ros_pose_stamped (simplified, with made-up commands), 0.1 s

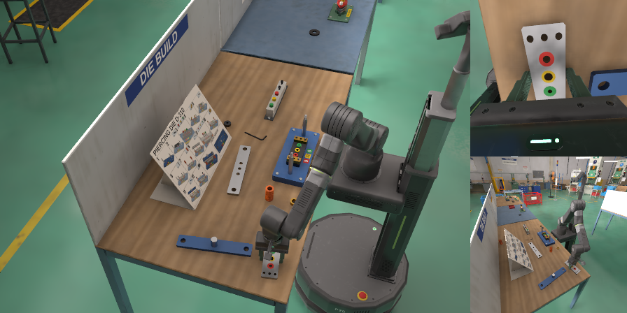R 288 523 14, 0 0 -100, 99 17 0, 59. Base. Camera 82 1444 1493, 24 -65 -72, -95 -32 -2
pose: {position: {x: 0.2875, y: 0.5234, z: 0.0137}, orientation: {x: 0.644, y: 0.765, z: 0.000, w: 0.002}}
gripper: {position: 0.0590}
base: {forward: 0.0000, left: 0.0000, turn_left: 0.000}

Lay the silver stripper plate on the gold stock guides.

pose: {position: {x: 0.2877, y: 0.5229, z: 0.0139}, orientation: {x: 0.644, y: 0.765, z: 0.000, w: 0.002}}
gripper: {position: 0.0455}
base: {forward: -0.0001, left: 0.0002, turn_left: 0.000}
